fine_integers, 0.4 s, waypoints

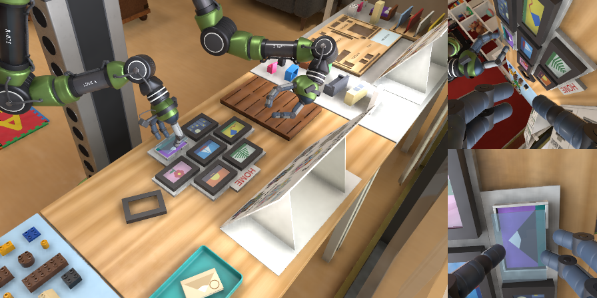R 315 -61 55, 4 6 -100, -100 3 -3, 41, tips 0 -26 146, 12 39 147, -12 26 148. L 524 179 133, -43 -83 -37, 70 -4 -72, 19, tips 0 19 145, 12 -18 147, -12 -17 147. Base. Camera 924 -625 839, -41 57 -71, 79 61 4
31487,-6057,5467,-21386,22125,225,4146,0,-2609,14640,1152,3921,14699,-1152,2573,14806,52350,17861,13334,13763,20886,-16935,1925,0,1901,14542,1152,-1755,14657,-1151,-1713,14653,0,0,0

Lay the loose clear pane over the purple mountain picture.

31353,-6193,4316,-21154,21801,261,2651,0,-1014,14144,1152,3962,14695,-1152,-22,13896,52338,17844,13342,13765,20885,-16934,1940,0,1892,14545,1151,-1785,14658,-1151,-1749,14664,-1,1,2
